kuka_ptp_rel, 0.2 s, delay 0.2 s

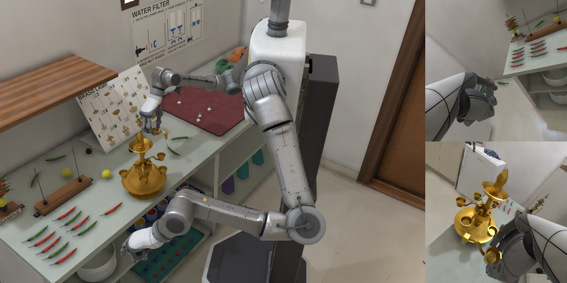R joints 20 27 -30 113 51 -80 -16, 533 -110 189, -8 0 -100, 42 91 -4, 29, tips 15 29 134, 26 75 135, 7 74 135, -11 47 60. L joints -31 39 19 126 39 -63 12, 344 563 204, 0 0 -100, -99 -17 0, 0, tips 27 -85 102, 31 -119 131, 6 -43 70, -11 -41 64. Torso joints 915. Base. Camera 26 1246 1189, 14 -79 -60, -98 -20 2

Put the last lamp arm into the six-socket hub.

R: PTP_REL {A1 7.22, A2 -4.44, A3 -2.73, A4 -9.96, A5 3.30, A6 0.90, A7 -5.26}
R: GRIP(13.9)
R: SET_thumb({thumb_x 1.0, thumb_y 0.8, thumb_z -1.0})
R: SET_middle({middle_x 0.1, middle_y -1.1, middle_z 0.6})
L: PTP_REL {A1 -0.06, A2 -0.02, A3 0.03, A4 0.07, A5 -0.01, A6 0.00, A7 0.01}
